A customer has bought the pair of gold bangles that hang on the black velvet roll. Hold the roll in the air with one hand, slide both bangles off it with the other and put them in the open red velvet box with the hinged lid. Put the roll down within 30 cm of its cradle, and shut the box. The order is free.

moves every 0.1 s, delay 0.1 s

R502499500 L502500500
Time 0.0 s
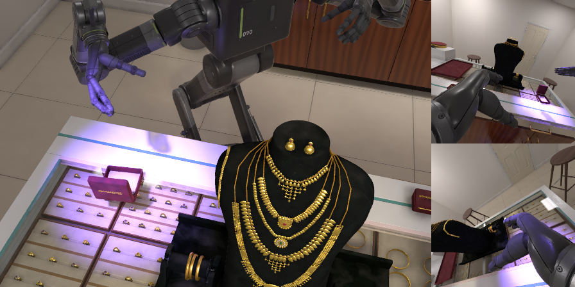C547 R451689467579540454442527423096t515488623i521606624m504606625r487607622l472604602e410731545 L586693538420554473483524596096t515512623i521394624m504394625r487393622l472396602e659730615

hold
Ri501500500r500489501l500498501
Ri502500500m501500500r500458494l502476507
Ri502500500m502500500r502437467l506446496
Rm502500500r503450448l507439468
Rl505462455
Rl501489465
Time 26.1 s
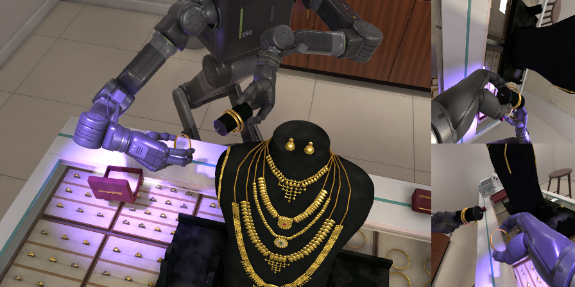C547 R479727456562560550563499423054t515512625i524581625m506580625r490542560l479540555e429738516 L522711473429499429465413536036t516479624i524428625m507428625r490457556l478458551e613713547

R470523513480503520500
R469526514480503520500
R467528515481502521500
R466531516482502521500
R465533516484502520500
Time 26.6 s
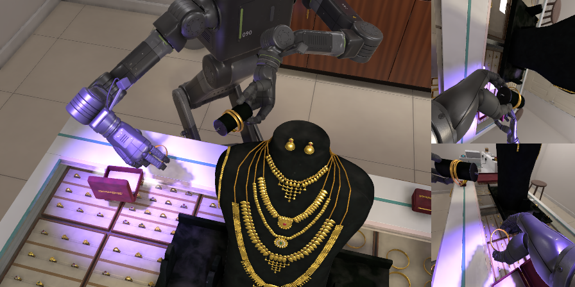C547 R462742461537590523560495420054t515512625i524581625m506580625r490542560l479540555e423745530 L522711473429499429465413536036t516479624i524428625m507428625r490457556l478458551e613713547

R464534515485502519500
R463534512488501518500
R464534509490501516500
R469531505492501514500
R475526502494501511500
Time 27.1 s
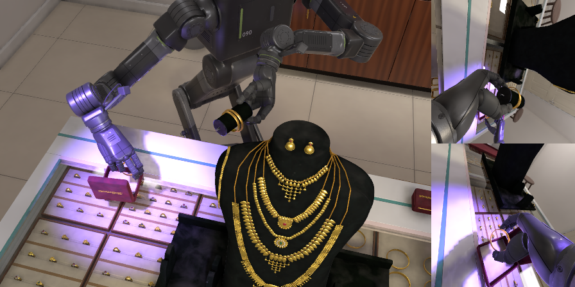C547 R442759466509600503559497420054t515512625i524581625m506580625r490542560l479540555e423755545 L522711473429499429465413536036t516479624i524428625m507428625r490457556l478458551e613713547

R482518500496501508500
R488512500498500506500
R495505500499500503500 Lt502464487
hold
hold
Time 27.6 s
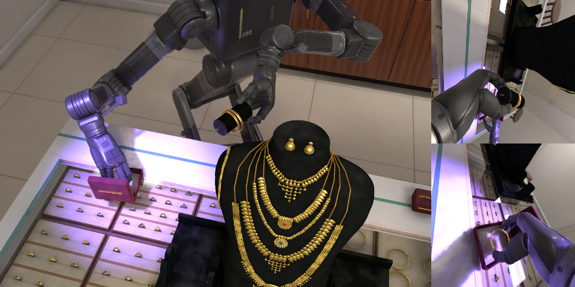C547 R436765466501600499559499419054t515512625i524581625m506580625r490542560l479540555e423757549 L522711473429499429465413536036t514479624i524428625m507427625r490457556l478458551e613713547

hold
R501499501
R501500501
R502504500
R502509499
R502513499
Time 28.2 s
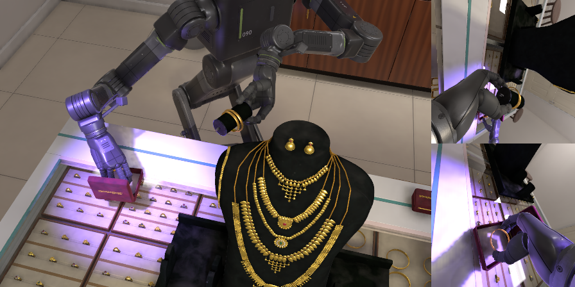C547 R437767466501600499559499419054t515512625i524581625m506580625r490542560l479540555e424758550 L522711473429499429465413536036t514479624i524428625m507427625r490457556l478458551e613713547

R501514500
R501513500
R501511500 Lt505464487
hold
R501501501t500504500
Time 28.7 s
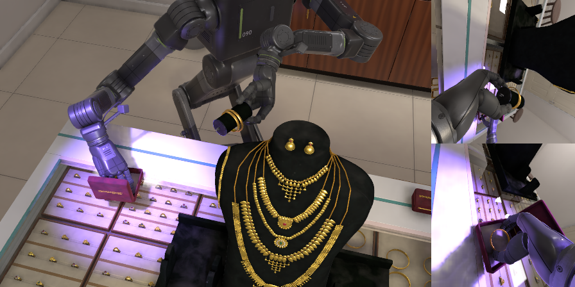C547 R437773465501600499559499419054t515512625i524581625m506580625r490542560l479540555e425760551 L522711474429499429465413536036t514479624i524428625m507427625r490457556l478458551e613713547

Rt500501500i500499500m500499500
Rt500499500i500501500m500501500
Ri500502500m500502500
Rt500498500i500502500m500502500
Rt500497500i500503500m500502500
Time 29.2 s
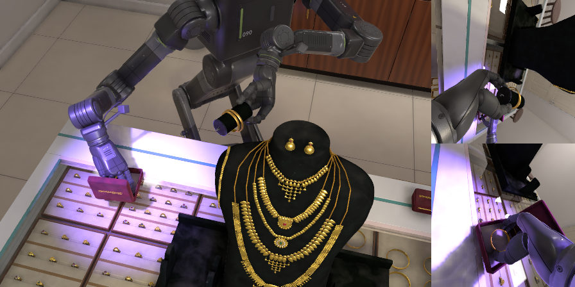C547 R437773465501600499559499419056t515512624i524583625m506582625r490542560l479540555e425760551 L522711473429499429465413536036t515479624i524428625m507427625r490457556l478458551e613713547

Rt500495500i500503500m500503500
Rt500494500m500502500
Rt500494500
Rt500494500
hold
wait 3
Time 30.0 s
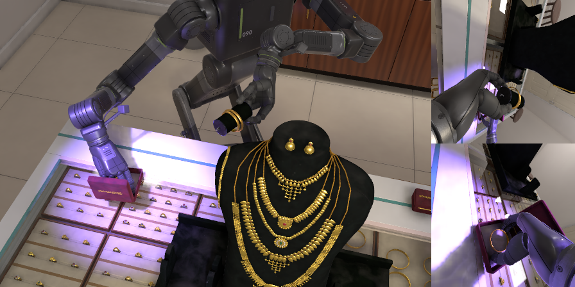C547 R437773465501600499559499419066t515505624i524586625m506585625r490542560l479540555e425760551 L522711473429499429465413536036t515479624i524428625m507427625r490457556l478458551e613713547

hold
Rt501499500
R501497501t501500500
R501490501
R504480501500500499500t500501500m500501500r500500501
R509472501501500496500t499502500r500499503l500500502
R520467502504500491500t499501500i500502500m500502500r500498503
R531465503507500485500m500502500r500499503
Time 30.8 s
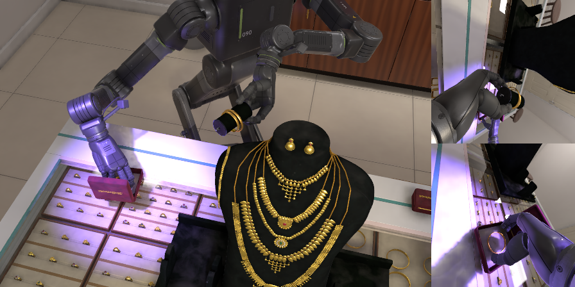C547 R439765466504600500559498419065t515506624i524586625m506586625r490541562l479540556e424757547 L522711473429499429465413536036t515479624i524428625m507427625r490457556l478458551e613713547

R540465500510500480500r500500502l500500502
R542466495512501478500r500500502
R542467490514500477500r500500502 Lt506464487
R540468487516499477500l500499501
R538468485517498476500
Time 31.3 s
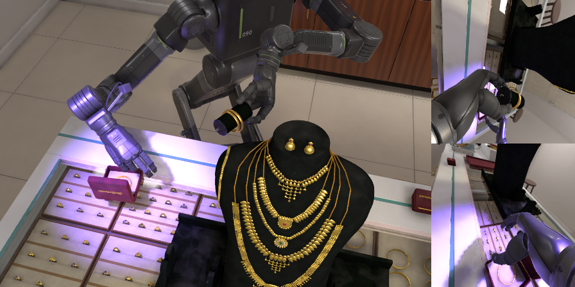C547 R459748464538591518557493418067t515506624i524588625m506587625r490540565l478540558e426752533 L522711473429499429465413536036t516479624i524428625m507428625r490457556l478458551e613713547

R536469485518498477500
R535470485519498478500l501500501
R533471486519497478500
R533471487519496478500
R533472488520495479500
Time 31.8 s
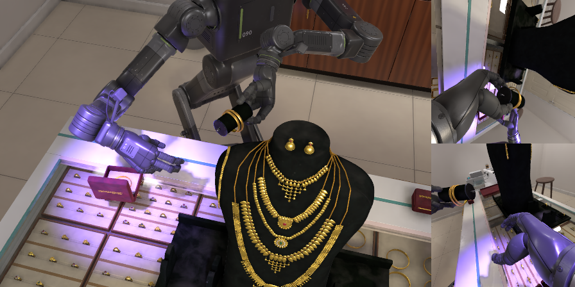C547 R477733456567559545559496419067t515506624i524588625m506587625r490540566l479540560e432745519 L522711473429500429465413536036t517479624i524428625m507428625r490457556l478458551e613713547

R533473490520495480500 Lt503464487
R534473492519494480500
R536474495519494480500
R537475500518493482500
R535481507514494486500
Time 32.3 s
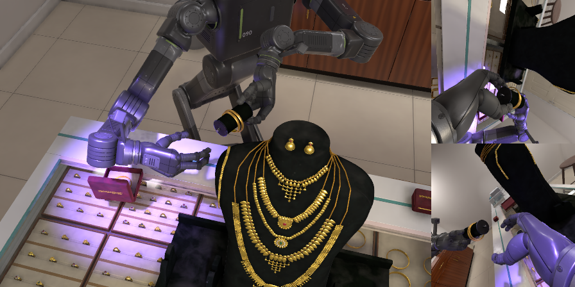C547 R494718452574515565566500425067t515506624i524588625m506587625r490540566l479540560e446747508 L522711473429500429465413536036t516479624i524428625m507428625r490457556l478458551e613713547

R531487515508496491500
R523494519
R516497517501500499500
R509499511
R505500506 Lt502464487
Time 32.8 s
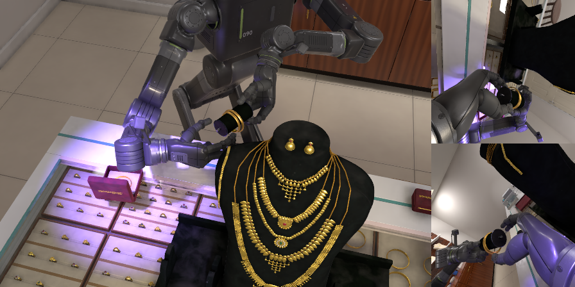C547 R507713458571500570570500429067t515506624i524588625m506587625r490540566l479540560e451753510 L522711473429499429465413536036t516479624i524428625m507428625r490457556l478458551e613713547

R502499502
hold
hold
R505498506t500501500i500499500
R509498510
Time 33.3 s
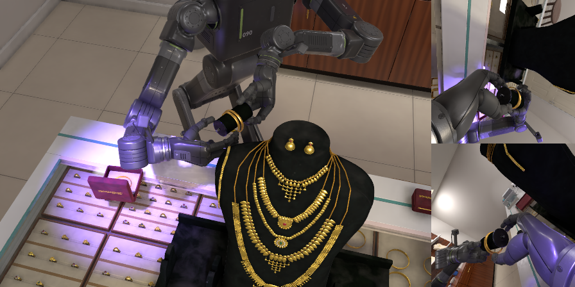C547 R507713459572500570570500428067t515506624i524588625m506587625r490540566l479540560e451753510 L522711473429500429465413536036t515479624i524428625m507428625r490457556l478458551e613713547

R512498512
R510498511
R507498508
hold
hold
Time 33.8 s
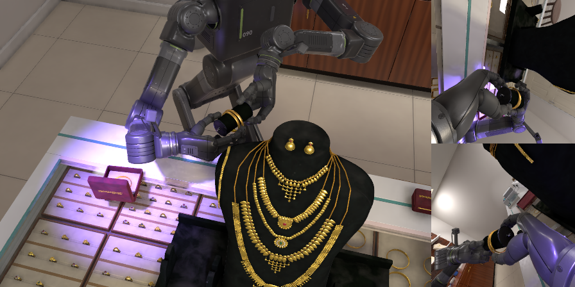C547 R512713463572500570570500428066t515507624i524587625m506587625r490540566l479540560e452756512 L522711473429499429465413536036t515479624i524428625m507428625r490457556l478458551e613713547

hold
Rt500505500i500494500m500495500
hold
Rt500505500i500494500m500495500
Rt500504500i500496500m500495500
Rt500501500i500499500m500499500
Rt500505500i499498500m500499500r500500499l500500499
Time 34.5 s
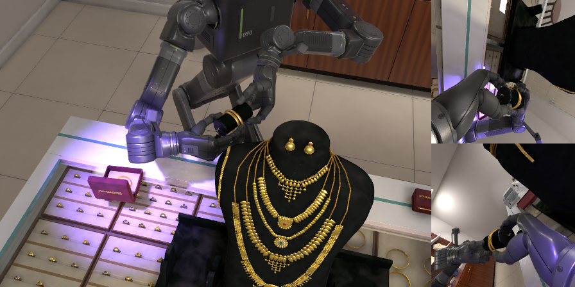C547 R512713463572500570570500428055t515511624i524581625m506581625r490540566l479540560e452756512 L522711473429500429465413536036t515479624i524428625m507428625r490457556l478458551e613713547

Rr500500497l500500497
Rt500506500i500497500m500498500
Ri500496500r500500497l500500498
Rr500501497l500500498
Rl500501498
Rr500501498
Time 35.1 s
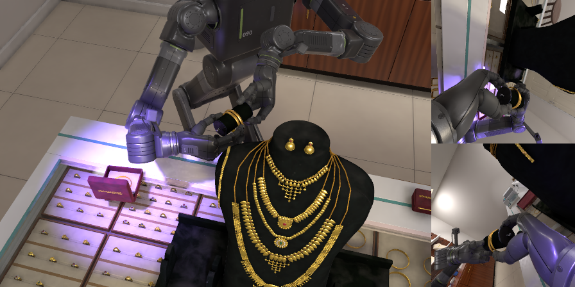C547 R512713463572500570570500428054t515512625i524581625m506581625r490541561l478540555e452756512 L522711473429500429465413536036t515479624i524428625m507428625r490457556l478458551e613713547

hold
R500498501
R497497499
R494496495500499500500
R491495491
R488496489
